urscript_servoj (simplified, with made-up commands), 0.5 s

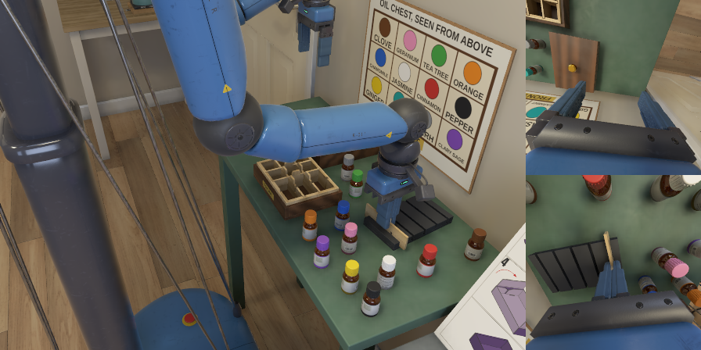R joints 0 3 81 0 -84 -97, 446 -212 39, 0 0 -100, -99 -13 0, 3. L joints 2 13 99 0 -112 -2, 505 231 210, 0 0 -100, 0 100 0, 94. Torso joints 831. Base. Camera -34 -762 657, 30 75 -59, 92 -38 -1
right: servoj([-0.0084, 0.0471, 1.4154, 0.0033, -1.4631, -1.6934])
right: rq_move(246)
left: servoj([0.0358, 0.2245, 1.7289, -0.0001, -1.9536, -0.0358])
left: rq_move(0)
set_torso([0.831])
set_base([0.000, 0.000, 0.0000])

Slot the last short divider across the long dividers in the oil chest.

right: servoj([-0.0116, 0.0281, 1.5505, 0.0033, -1.5790, -1.6898])
right: rq_move(255)
left: servoj([0.0362, 0.2239, 1.7299, 0.0001, -1.9538, -0.0361])
